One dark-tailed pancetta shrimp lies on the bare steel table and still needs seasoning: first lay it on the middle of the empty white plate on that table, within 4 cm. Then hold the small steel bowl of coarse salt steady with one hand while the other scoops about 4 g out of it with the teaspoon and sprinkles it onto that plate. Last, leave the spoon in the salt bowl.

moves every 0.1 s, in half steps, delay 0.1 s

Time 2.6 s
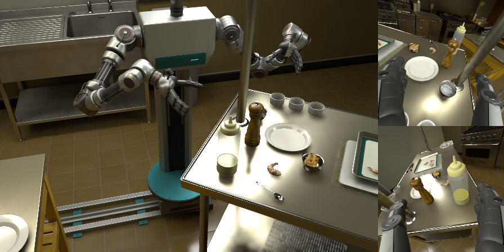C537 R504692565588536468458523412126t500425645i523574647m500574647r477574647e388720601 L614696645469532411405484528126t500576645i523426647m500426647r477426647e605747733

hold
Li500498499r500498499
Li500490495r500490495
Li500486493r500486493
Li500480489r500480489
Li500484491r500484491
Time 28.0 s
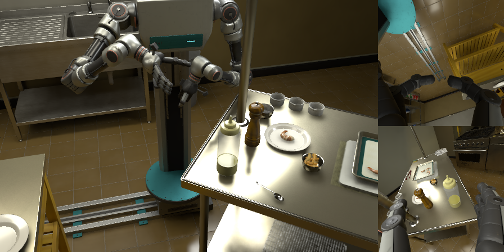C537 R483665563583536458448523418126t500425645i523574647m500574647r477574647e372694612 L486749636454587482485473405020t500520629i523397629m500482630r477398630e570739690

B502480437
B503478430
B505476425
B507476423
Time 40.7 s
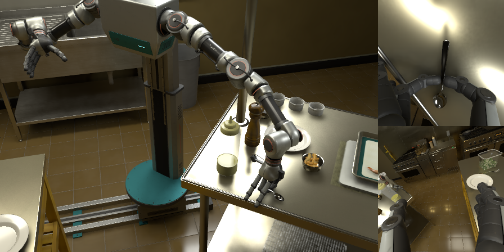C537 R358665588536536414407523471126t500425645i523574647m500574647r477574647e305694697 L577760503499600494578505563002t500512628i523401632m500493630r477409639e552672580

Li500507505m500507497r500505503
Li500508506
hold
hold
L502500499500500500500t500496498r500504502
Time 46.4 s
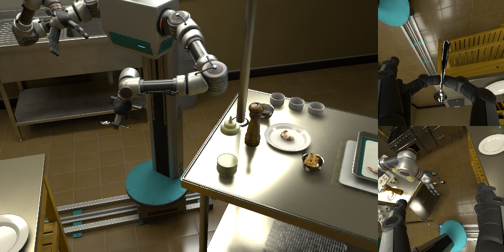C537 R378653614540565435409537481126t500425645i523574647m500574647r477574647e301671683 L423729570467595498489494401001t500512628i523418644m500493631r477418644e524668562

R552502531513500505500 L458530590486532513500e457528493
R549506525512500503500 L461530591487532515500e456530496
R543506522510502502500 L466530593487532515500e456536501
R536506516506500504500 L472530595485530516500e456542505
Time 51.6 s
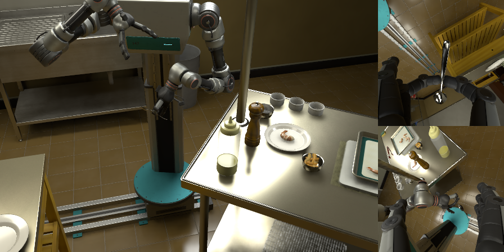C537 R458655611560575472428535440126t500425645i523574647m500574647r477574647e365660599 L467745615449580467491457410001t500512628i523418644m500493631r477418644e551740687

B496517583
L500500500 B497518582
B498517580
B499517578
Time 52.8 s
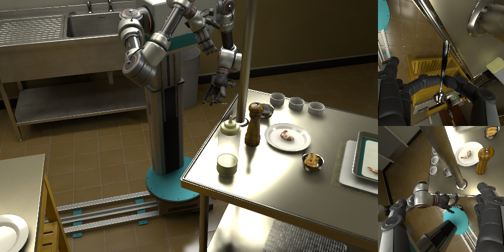C537 R532655631565575513478535409126t500425645i523574647m500574647r477574647e462660564 L537745639479579443547457423001t500512628i523418644m500493631r477418644e562740745

B502505528
B502504520
B501502512
hold
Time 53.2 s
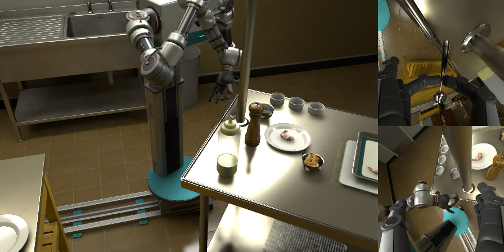C537 R540655635563575518485535407126t500425645i523574647m500574647r477574647e473660563 L545745644484580442553457427001t500512628i523418644m500493631r477418644e561740751

hold
B500500500
Ri500503499r500503499
Ri500511495r500511495
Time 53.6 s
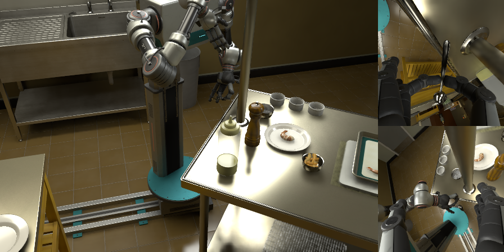C537 R539655635564575519486535407126t500425645i523574647m500574647r477574647e473660563 L544745644484580442553457427001t500512628i523418644m500493631r477418644e561740751

Ri500517491r500517491
Ri500520489r500520489
hold
Ri500513491r500513491 L500500500
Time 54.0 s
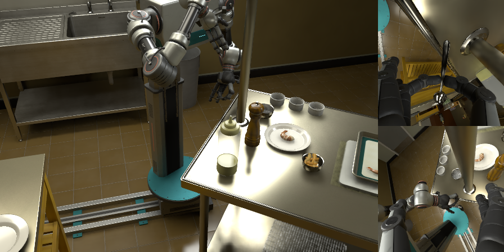C537 R540655635563575519486535407126t500425645i523592638m500574647r477592638e474660563 L545745644484580441553457427001t500512628i523418644m500493631r477418644e561740751

Ri500507494r500507494
R503500501
Ri500504496r500504496
L504496500499502498500
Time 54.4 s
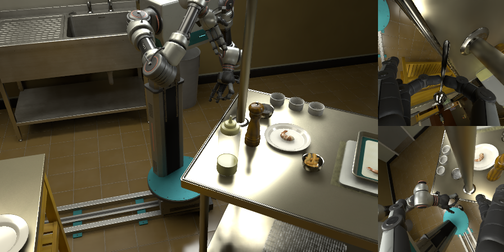C537 R540655635563575519486535407126t500424645i523599633m500574647r477599633e474660563 L545745644484580441553457427001t500512628i523418644m500493631r477418644e561740751

R503500501 L508490498497506495500
L514480498497514488500
L522472496497520484500
L526466494495524480500
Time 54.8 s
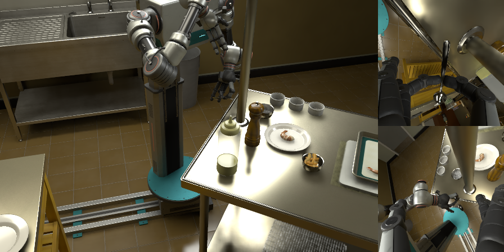C537 R540655636563575519486535407126t500424645i523599633m500574647r477599633e474660563 L547742644485579441545452424001t500512628i523418644m500493631r477418644e567739748

L528462494494526478500
L528458494496528478500
L528456494496528478500
L527456492494528478500
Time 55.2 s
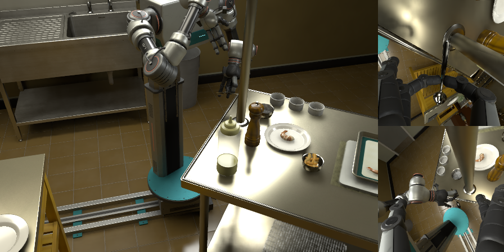C537 R540655636563575519486535407126t500424645i523599633m500574647r477599633e474660563 L553733643486580441520444420001t500512628i523418644m500493631r477418644e581736741

L529458491494528478500
L529456491494528478500
L529456491494528478500
L529454491494528478500e548470466
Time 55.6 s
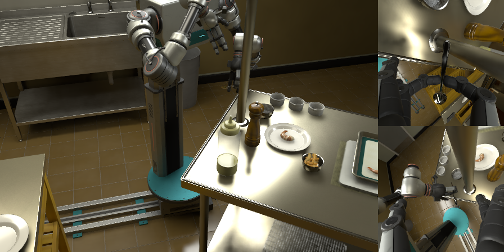C537 R540655636563575519486535407126t500424645i523599633m500574647r477599633e474660563 L560724641487580441493440421001t500512628i523418644m500493631r477418644e593730734

L531454490496528478500e547468467
L530454488493528477500e549462468
L529454486494528478500e568446475
R504502505498500501500 L529452486494528478500e570438476
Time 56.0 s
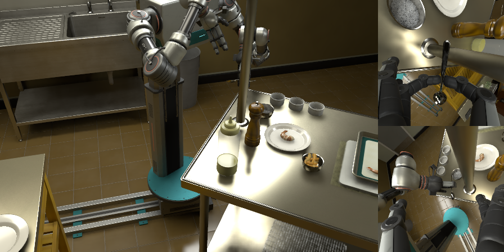C537 R540655635564575519486535407126t500424645i523599633m500574647r477599633e474660563 L565715639488579440470440426001t500512628i523418644m500493631r477418644e601724729

R511506510495502498500 L532452487494528478500
R520514519491506495500 L532452487496528478500
R529520529490510493500 L530450484496528478500
R535524537489514494500 L527450483494528478500
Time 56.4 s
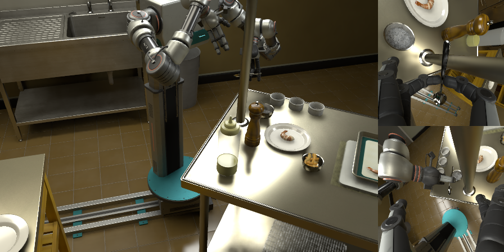C537 R543657638565575515485532406126t500424645i523599633m500574647r477599633e478658565 L572704636489579440445445437001t500512628i523418644m500493631r477418644e614712724

R539524541489514494500 L530452484494528478500
R542522542490514493500e563460530 L530450484494528478500
R542522542490514493500e560446534 L528450480494528478500
R541522540489514492500e563454541 L526450479494528478500
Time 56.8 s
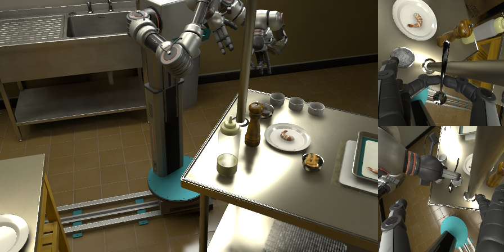C537 R551662646569572502476525406126t500424645i523599633m500574647r477599633e491652570 L578693632489579439424454453001t500512628i523418644m500493631r477418644e621702718

R542522538488514488500e562462544 L525450477496528478500
R547524533485512487500e553450543 L525452477496528478500
R548526528482510486500e550452545 L525452477494528478500
R550526521479506483500e546468547 L524452476494528478500
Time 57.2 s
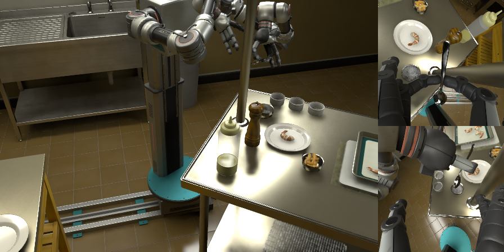C537 R563668654575565485467517407126t500424645i523599633m500574647r477599633e507639582 L585681627490579439408469475001t500512628i523418644m500493631r477418644e626691712

R549526515474504481500e540460543 L525452473496528478500
R546528505472502482500e533456542 L522452472496528478500
R542526500472502482500e530454546 L520452471494528478500
R536522496472500482500e525454544 L518454472494526478500
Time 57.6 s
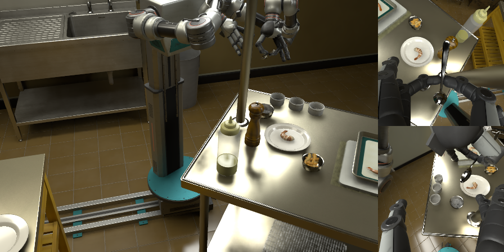C537 R573673656582550472466503406126t500424645i523599633m500574647r477599633e515630592 L590671621490579439401485497001t500512628i523418644m500493631r477418644e629681706

R532520492473500484500e520462539 L519456474496524478500
R524516491480500490500 L516464477496520482500
R515510495486500493500 L509476482497514488500e505472491
R509504496 L504486489499508494500e505478497
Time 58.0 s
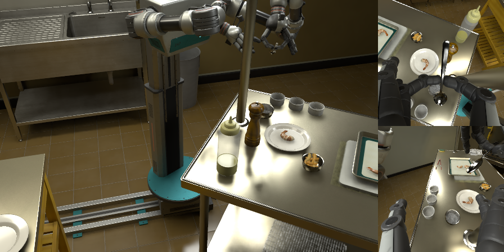C537 R580677655586535464466490407126t500424645i523599633m500574647r477599633e519625599 L594662616490578439401499514001t500512628i523418644m500493631r477418644e630674702

R504502498497500499500
L500500500
hold
hold
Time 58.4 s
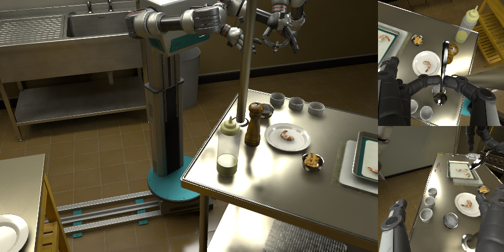C537 R581677654587534464465489407126t500424645i523599633m500574647r477599633e519625599 L594661615491579439401501516001t500512628i523418644m500493631r477418644e630673702

Le508484512
Le521456530
L500498500499500498500e529436544
Lt500497499i500501500m500507495e528430546
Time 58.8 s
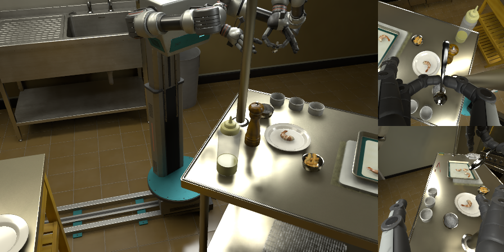C537 R581677654587534464465489407126t500424645i523599633m500574647r477599633e519625599 L594661615491579439401501516001t500512628i523418644m500493631r477418644e632668705

Le521430541
Le514432540
Re504492503 Li500502501e511432537
Le507432534
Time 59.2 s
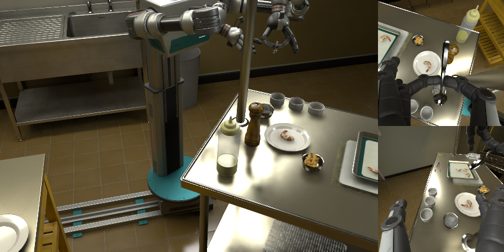C537 R581677654587534464465489407126t500424645i523599633m500574647r477599633e519624600 L594661615491579439401502516001t500513629i523419644m500493630r477418644e637649716

L501502502e502434528
Le500452520
hold
hold
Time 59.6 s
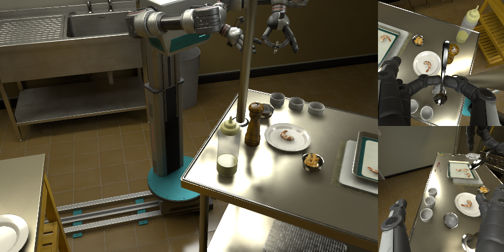C537 R581677655587534464465489407126t500424645i523599633m500574647r477599633e519625600 L594661615491579439401502516001t500513629i523421645m500493630r477418644e638640720

hold
hold
hold
R498504501 L500504500
